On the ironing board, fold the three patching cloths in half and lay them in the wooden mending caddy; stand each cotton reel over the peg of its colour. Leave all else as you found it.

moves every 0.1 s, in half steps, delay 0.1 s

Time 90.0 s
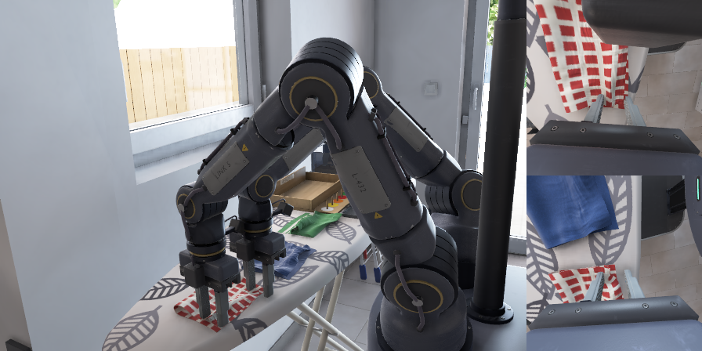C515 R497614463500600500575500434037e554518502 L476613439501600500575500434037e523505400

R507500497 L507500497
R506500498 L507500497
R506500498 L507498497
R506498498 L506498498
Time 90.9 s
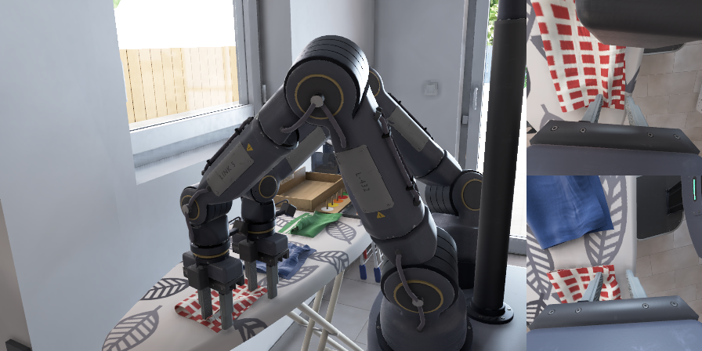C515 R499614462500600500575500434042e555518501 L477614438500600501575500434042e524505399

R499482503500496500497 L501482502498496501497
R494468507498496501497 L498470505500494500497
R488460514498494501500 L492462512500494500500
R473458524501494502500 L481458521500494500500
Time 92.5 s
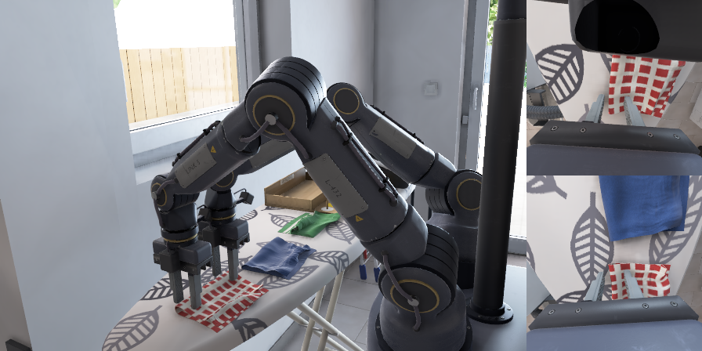C515 R479612478500600500583500444035e547527508 L462612453500600500583500445035e512511410

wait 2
R503504501500498500500 L502506499
R503510501 L502510499
R503510501 L502508499
hold
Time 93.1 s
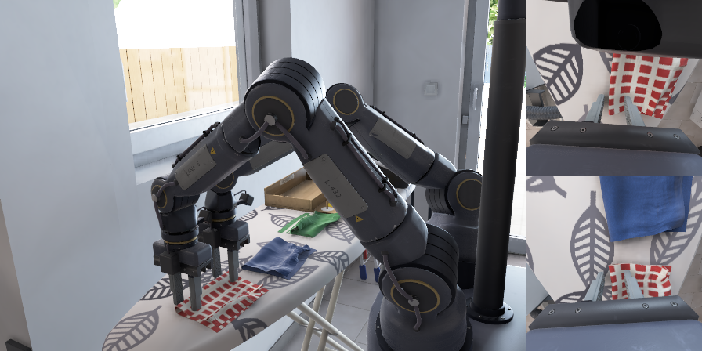C515 R479613478500600500583500445035e546528508 L462613452500600500583500445035e511511410

hold
R504498500498500501496 L503500501500502500495
hold
R503498501 L503500501500500500500
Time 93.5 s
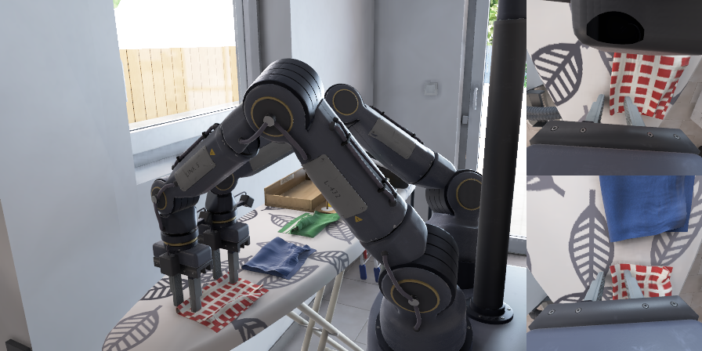C515 R479614478500600499583500445035e546528508 L462614452500600500583500444035e511511410

hold
hold
hold
R504498500501500502496 L504498500500500500496
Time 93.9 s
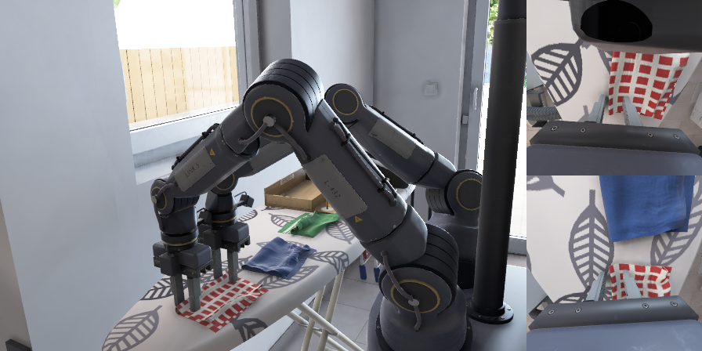C515 R479614478500600499583500445031e546528508 L462614452500600500583499445031e511511410

L506498498
R506498498500500500495 L506500498500500500496
R507500497 L507500497
R507500497500500500495 L507498497501500502494
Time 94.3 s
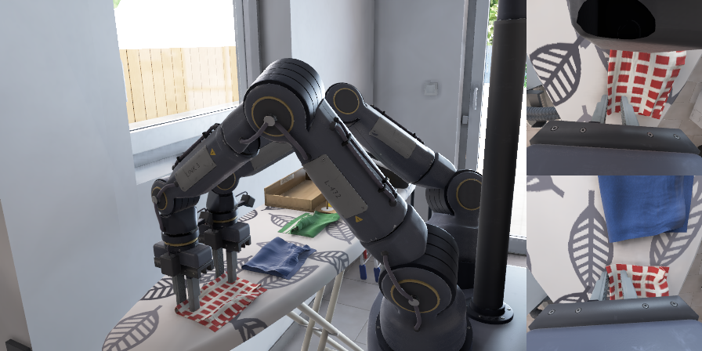C515 R479614478500600499583500445022e547527508 L462614452501600500583499445022e511511410

R507498497 L507498497
R507498497500500500496 L506500498500500500496
R507500497 L507500497
R507500497500500500496 L507500497500500500497
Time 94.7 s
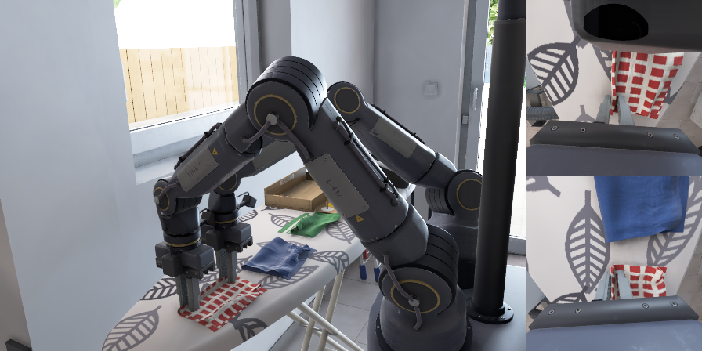C515 R480614478500600500583500445013e547527508 L463614451500600500583500445013e512511409

R507498497 L507500497
R508498499500500500495 L507500497500500500495
R506500500 L508500499500500500495
R508500499 L508498499
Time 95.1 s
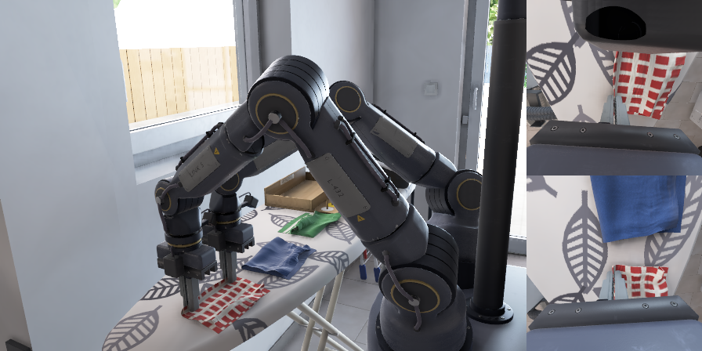C515 R481614477500600500583500445002e547526508 L464614451500600500583500445003e513510409

R507498497 L507498497
R507498497
L504500498
hold
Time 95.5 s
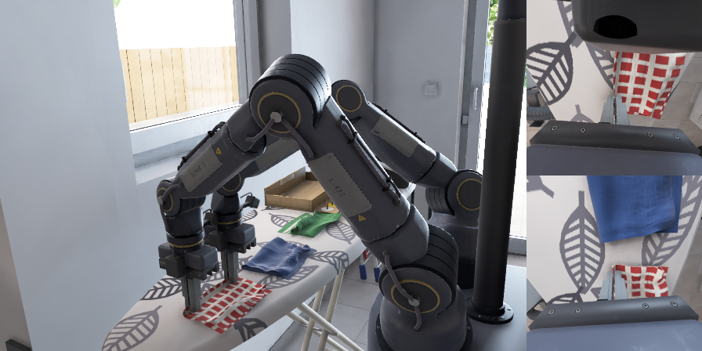C515 R482614476500600500583500445002e548526508 L465614450500600500583500445003e513510408

hold
R504494500 L506494500
R508486499501498502500 L508486499
R511474495 L512474497500498500500
R515462494500498500500 L515462494
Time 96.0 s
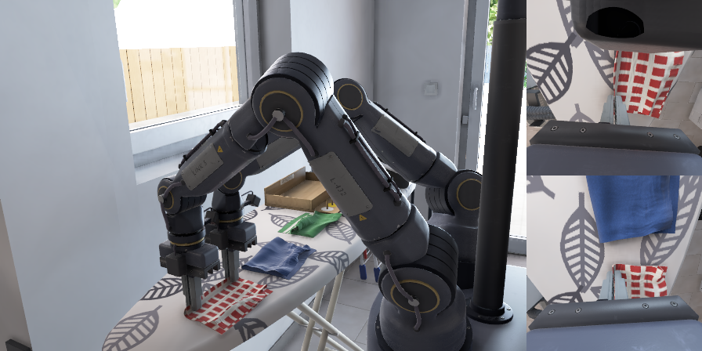C515 R483612476499600500584500445002e548525508 L465612450500600500583500445003e514509408

R517452495 L517452493
R516442496 L516442496500498500500
R517436499 L515434500
R517430504500498500500 L515428505
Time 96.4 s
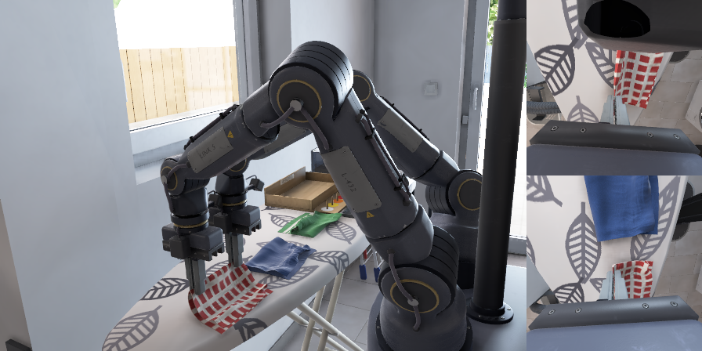C515 R485602475500600500584500446002e552521508 L468602449500600500584500446003e520506405

R515424511 L516424513
R514422518 L517422519498498501500
R516426528500498500500 L518428527
R519430540 L521432539500498500500
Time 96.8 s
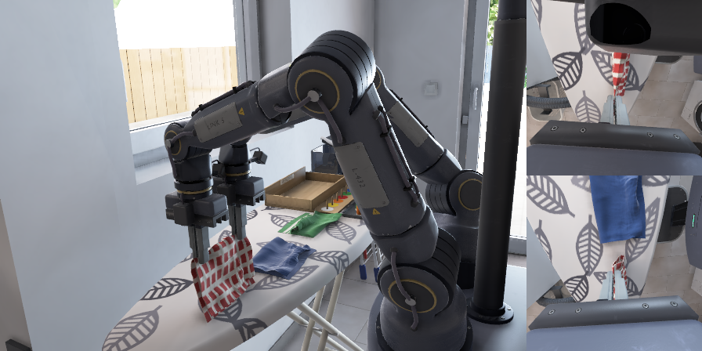C515 R488587477500600500585500447002e558516510 L471587451500600499585500447003e526503402

R519442551 L523440549
R519454555 L522452553500498500500
R520466559502498499500 L524466557
R521476556 L523478555
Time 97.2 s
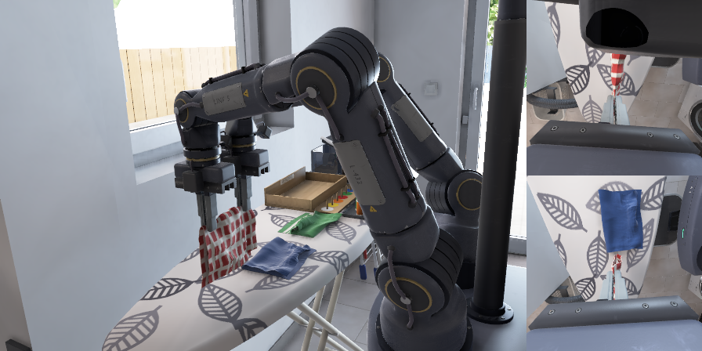C515 R491576487499600499585500447002e564511515 L475576461500600500585500448003e528502404

R519486551 L523486549500498500500
R518492542 L520490542
R512496530500498500500 L514496529
R510496520 L510498518
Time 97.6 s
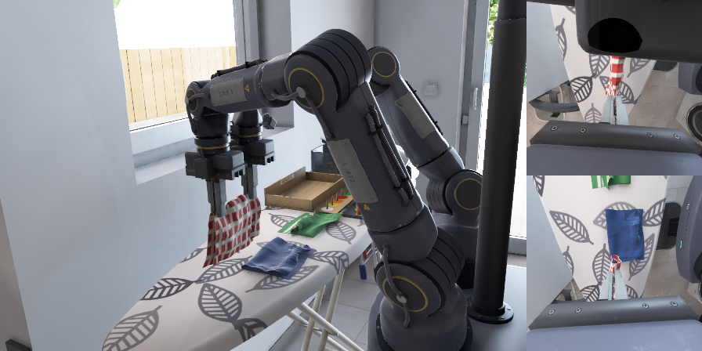C515 R495573497500600500586500448002e569509519 L479573471500600499586500449003e526503408

R506498508 L505498507
L503498503
hold
hold
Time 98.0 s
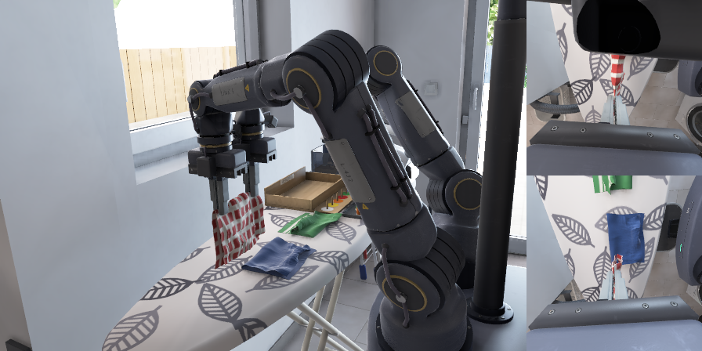C515 R495573499500600500586500449002e571509521 L480573472500600500586500449003e525503410

hold
hold
hold
hold
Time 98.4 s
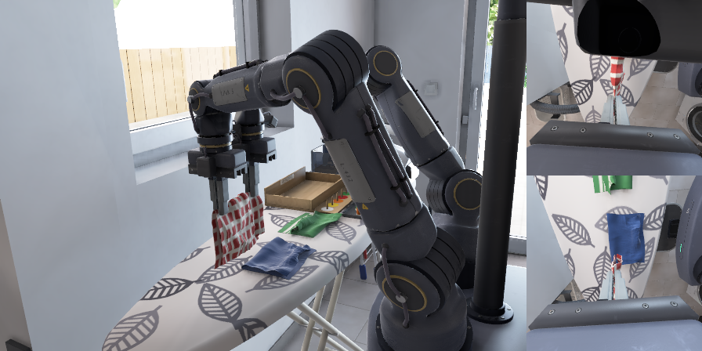C515 R495573499500600500586500449002e571509521 L480573472500600500586500449003e525503410

hold
hold
hold
hold
